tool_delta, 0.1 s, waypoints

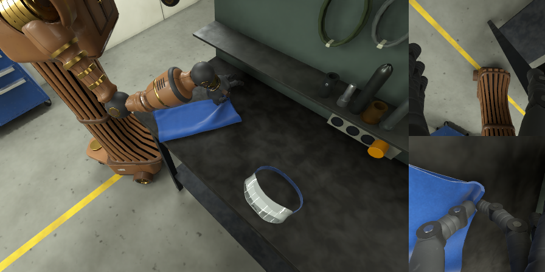R 41 665 641, 34 85 40, 61 -52 59, 0, tips 0 -11 146, 23 89 140, 0 6 148, -23 78 145. L 131 584 1103, 0 100 0, -2 0 -100, 126, tips 0 76 145, 23 -74 147, 0 -74 147, -23 -74 147. Camera 696, -6 83 56, 100 7 0

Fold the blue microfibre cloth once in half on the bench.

R500502497500500498501t500502497i500506496m500495495r500511494 L499501500
